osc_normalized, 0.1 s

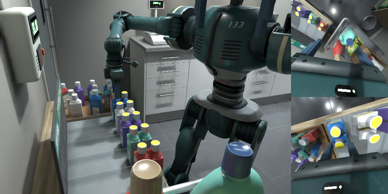R 338 -317 136, 0 0 -100, 42 91 0, 42. L 438 199 479, 0 0 -100, 0 100 0, 110. Base. Camera 834 409 529, -61 -67 -42, -74 67 1

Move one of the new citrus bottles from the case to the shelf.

[-0.025, -0.043, 0.064, 0.000, 0.000, 0.000, 0.14, 0.000, 0.000, 0.000, 0.000, 0.000, 0.000, -1.00, 0.000, 0.000, 0.000]
